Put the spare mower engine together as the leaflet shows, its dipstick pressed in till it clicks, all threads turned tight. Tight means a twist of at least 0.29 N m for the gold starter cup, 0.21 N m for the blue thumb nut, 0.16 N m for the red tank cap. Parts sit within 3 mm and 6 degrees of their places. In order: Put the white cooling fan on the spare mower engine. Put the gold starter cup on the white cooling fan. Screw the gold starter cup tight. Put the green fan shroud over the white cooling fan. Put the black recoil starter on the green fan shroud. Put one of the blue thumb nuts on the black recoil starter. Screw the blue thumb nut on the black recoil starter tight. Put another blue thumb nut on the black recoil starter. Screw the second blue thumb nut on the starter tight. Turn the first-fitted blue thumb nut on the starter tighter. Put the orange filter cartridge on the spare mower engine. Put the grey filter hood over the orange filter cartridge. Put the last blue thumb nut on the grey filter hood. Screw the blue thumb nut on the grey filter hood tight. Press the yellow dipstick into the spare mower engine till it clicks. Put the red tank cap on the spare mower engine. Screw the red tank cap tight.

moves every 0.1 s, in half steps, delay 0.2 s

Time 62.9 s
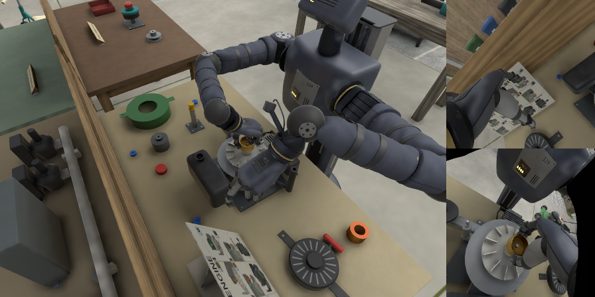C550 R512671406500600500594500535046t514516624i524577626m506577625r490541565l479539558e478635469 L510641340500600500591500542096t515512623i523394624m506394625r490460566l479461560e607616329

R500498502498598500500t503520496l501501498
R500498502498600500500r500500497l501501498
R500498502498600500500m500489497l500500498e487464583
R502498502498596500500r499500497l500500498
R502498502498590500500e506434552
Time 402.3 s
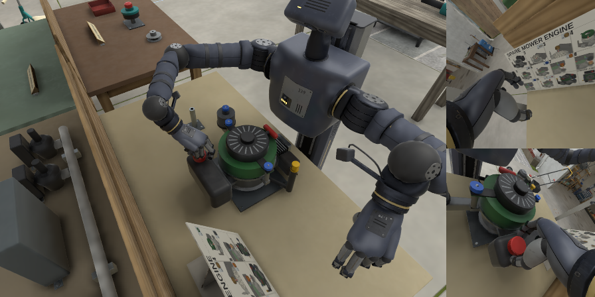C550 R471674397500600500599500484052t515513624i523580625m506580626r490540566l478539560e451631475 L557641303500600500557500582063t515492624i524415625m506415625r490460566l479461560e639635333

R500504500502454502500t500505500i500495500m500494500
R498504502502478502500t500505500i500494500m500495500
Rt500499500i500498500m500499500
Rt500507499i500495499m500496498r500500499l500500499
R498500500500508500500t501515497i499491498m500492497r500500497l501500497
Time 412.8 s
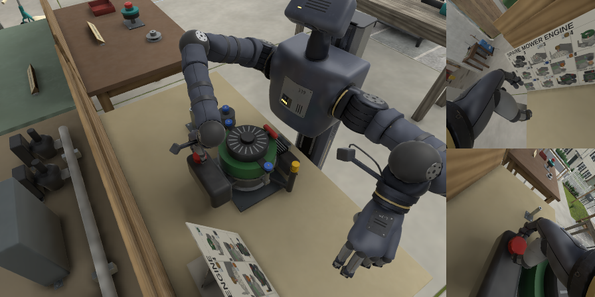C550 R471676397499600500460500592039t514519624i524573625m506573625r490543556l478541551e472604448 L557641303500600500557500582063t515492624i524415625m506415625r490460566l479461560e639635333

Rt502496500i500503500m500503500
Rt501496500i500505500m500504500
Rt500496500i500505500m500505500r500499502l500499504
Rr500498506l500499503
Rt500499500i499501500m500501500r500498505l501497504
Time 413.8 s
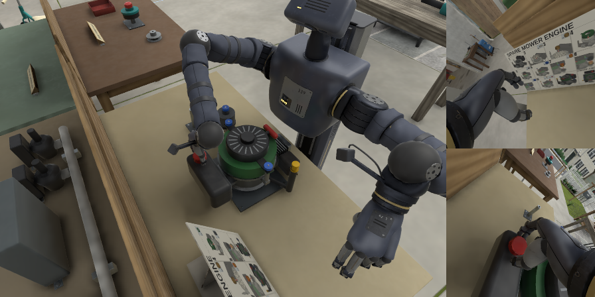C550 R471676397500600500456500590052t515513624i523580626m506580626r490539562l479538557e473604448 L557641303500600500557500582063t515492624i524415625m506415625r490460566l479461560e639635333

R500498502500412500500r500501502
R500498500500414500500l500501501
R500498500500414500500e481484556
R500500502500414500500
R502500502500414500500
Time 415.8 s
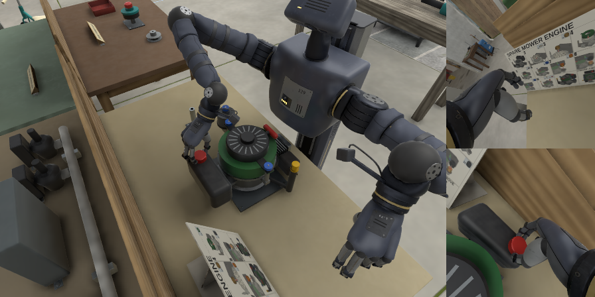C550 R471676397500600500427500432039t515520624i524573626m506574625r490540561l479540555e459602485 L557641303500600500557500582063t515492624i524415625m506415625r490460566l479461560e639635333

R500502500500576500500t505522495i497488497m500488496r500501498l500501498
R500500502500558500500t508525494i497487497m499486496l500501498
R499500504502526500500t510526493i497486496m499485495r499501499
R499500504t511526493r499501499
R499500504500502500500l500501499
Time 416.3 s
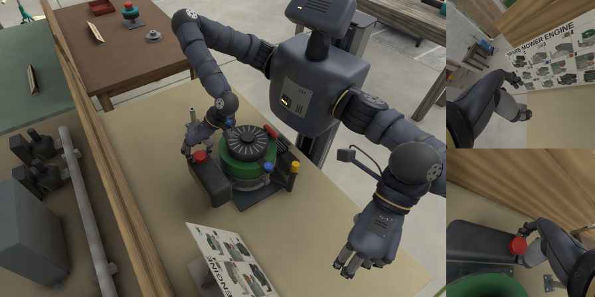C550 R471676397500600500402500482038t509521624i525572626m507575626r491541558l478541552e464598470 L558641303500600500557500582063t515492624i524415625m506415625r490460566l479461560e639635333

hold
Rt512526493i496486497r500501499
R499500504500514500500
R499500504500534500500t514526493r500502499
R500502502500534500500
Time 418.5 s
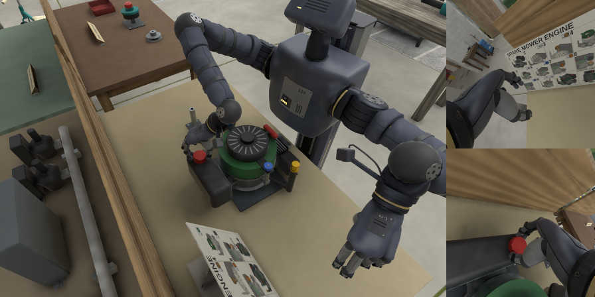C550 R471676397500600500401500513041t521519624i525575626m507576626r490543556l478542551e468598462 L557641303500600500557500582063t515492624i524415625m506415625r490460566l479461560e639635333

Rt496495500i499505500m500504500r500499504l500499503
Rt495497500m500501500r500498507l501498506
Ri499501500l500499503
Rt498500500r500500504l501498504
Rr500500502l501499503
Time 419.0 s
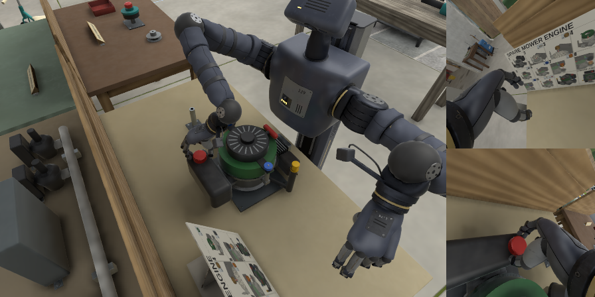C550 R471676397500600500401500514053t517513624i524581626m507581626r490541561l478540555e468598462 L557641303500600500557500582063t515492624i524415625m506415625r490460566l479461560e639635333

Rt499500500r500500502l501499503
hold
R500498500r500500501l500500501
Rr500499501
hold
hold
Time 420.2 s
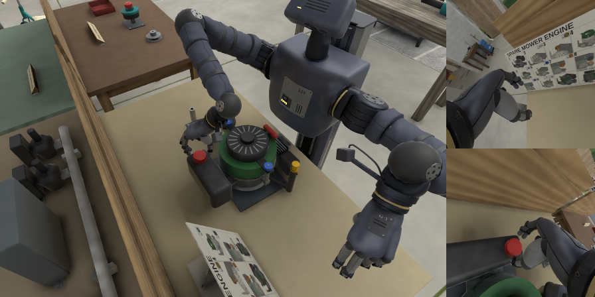C550 R471669397500600500401500514052t515513624i524581626m507580626r490540566l479539559e468595465 L557641303500600500557500582063t515492624i524415625m506415625r490460566l479461560e639635333

R439462565500480500500e480494600
R439464567500480500500e481504606
R439464565500480500500e486514605
R437462565500480500500e490520604
R437462565500480500500e495524598
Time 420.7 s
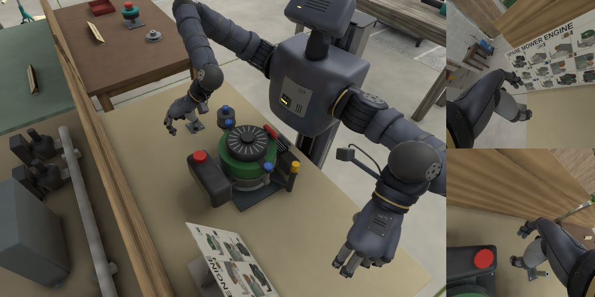C550 R458657411500600500400500499052t515513624i524581626m507580626r490540566l479539559e464593488 L557641303500600500557500582063t515492624i524415625m506415625r490460566l479461560e639635333

R437464565502480500500e500528593
R439464565502480500500e505530586
R441464564500480500500
R449468553500484500500
R461478540500488502500
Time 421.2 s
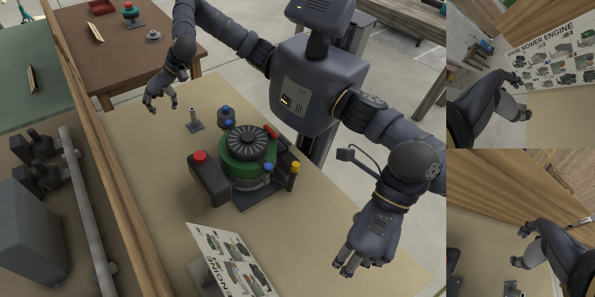C550 R440646429500600500402500480052t515513624i524581626m507580626r490540566l479539559e463600515 L557641303500600500557500582063t515492624i524415625m506415625r490460566l479461560e639635333

R478486523500492502500
R491492509
hold
R500500500
hold
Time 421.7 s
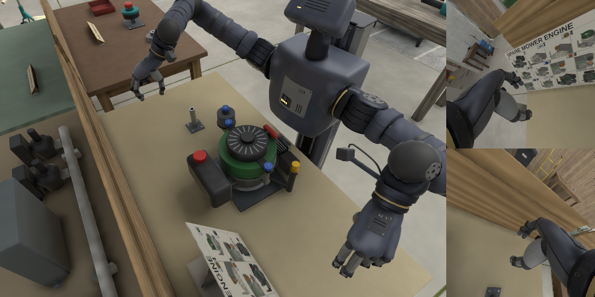C550 R431641438500600500405500470052t515513624i524581626m507580626r490540566l479539559e463606526 L557641303500600500557500582063t515492624i524415625m506415625r490460566l479461560e639635333

hold
hold
hold
hold
hold
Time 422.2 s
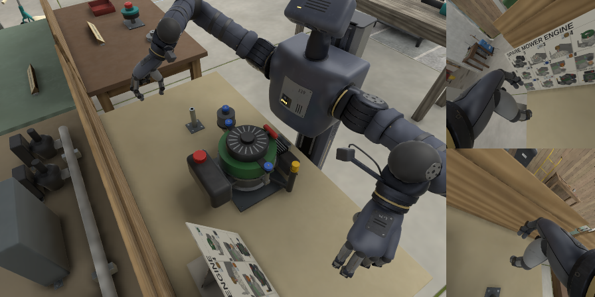C550 R431641438500600500405500470052t515513624i524581626m507580626r490540566l479539559e463606526 L557641303500600500557500582063t515492624i524415625m506415625r490460566l479461560e639635333

hold
hold
hold
hold
hold
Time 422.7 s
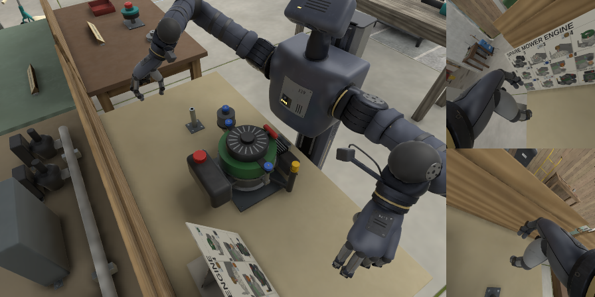C550 R431641438500600500405500470052t515513624i524581626m507580626r490540566l479539559e463606526 L557641303500600500557500582063t515492624i524415625m506415625r490460566l479461560e639635333

done
